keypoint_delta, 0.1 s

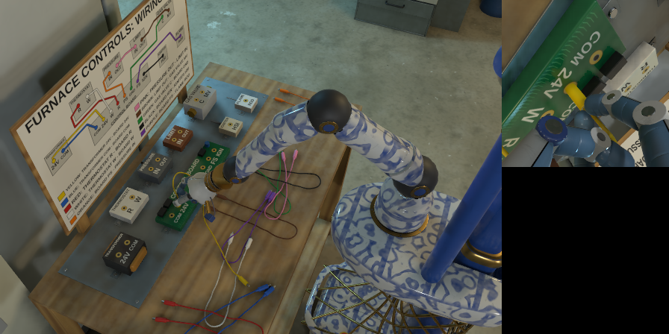R -201 1175 840, -68 72 13, -71 -70 12, 14, tips 0 28 101, 8 3 143, -8 4 143. Base. Camera 2071, 1 77 63, 100 -1 0

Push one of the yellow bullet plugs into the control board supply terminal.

R497503501502502499501503499t500500500i484493490m516493490 B500500500
